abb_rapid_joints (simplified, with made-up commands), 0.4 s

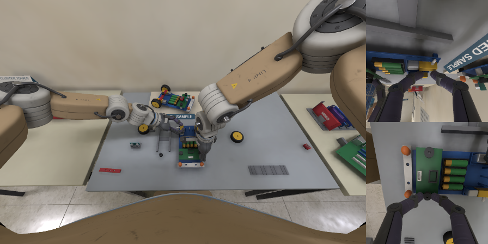R joints 110 -7 -131 108 -43 6 -159, 300 -77 862, 0 0 -100, 100 1 0, 13, tips 0 -15 147, 0 15 148. L joints 80 24 -115 90 -14 -2 -13, 438 8 855, 21 -69 -69, 96 29 1, 13, tips 0 15 146, 0 -15 147. Torso joints 522. Base. Head 0 54. Camera 92 1 1381, 58 0 -81, 0 -100 0
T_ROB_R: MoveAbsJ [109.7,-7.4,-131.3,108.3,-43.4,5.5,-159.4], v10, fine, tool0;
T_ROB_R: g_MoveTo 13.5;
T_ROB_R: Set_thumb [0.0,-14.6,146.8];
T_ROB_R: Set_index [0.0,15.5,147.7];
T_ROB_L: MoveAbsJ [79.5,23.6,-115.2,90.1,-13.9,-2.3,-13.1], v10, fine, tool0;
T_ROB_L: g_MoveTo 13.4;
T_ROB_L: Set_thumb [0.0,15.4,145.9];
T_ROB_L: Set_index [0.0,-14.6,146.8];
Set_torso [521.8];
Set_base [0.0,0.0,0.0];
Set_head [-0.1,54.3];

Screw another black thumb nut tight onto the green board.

T_ROB_R: MoveAbsJ [105.9,-4.9,-126.4,107.6,-50.2,3.5,-123.6], v50, fine, tool0;
T_ROB_R: g_MoveTo 0.0;
T_ROB_R: Set_thumb [0.0,2.6,138.7];
T_ROB_R: Set_index [0.0,-9.2,135.0];
T_ROB_L: MoveAbsJ [79.3,23.4,-115.4,89.6,-14.2,-2.0,-12.9], v10, fine, tool0;
T_ROB_L: g_MoveTo 15.1;
T_ROB_L: Set_thumb [0.0,17.0,146.7];
T_ROB_L: Set_index [0.0,-15.0,146.9];
Set_base [0.1,0.0,0.0];
Set_head [0.0,54.3];
